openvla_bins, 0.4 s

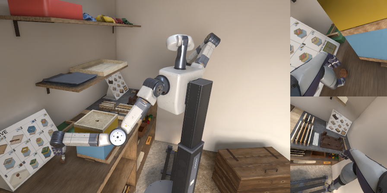R 289 -152 1783, -5 93 36, -70 -29 65, 96, tips 15 -12 123, 21 106 124, 4 106 125, -13 107 122, -28 104 102. L -516 372 1113, -5 93 36, 50 34 -80, 43, tips 14 -18 124, 21 -76 126, 4 -76 125, -13 -76 122, -28 -78 109. Base. Camera 835, 5 -93 -36

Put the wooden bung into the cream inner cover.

128 128 128 128 128 128 255 128 128 128 128 128 128 128 128 128 128 128 128 128 128 128 127 146 134 127 128 129 115 128 128 128 128 128 128 128 128 128 128 128 128 128 128 128 128 128 128
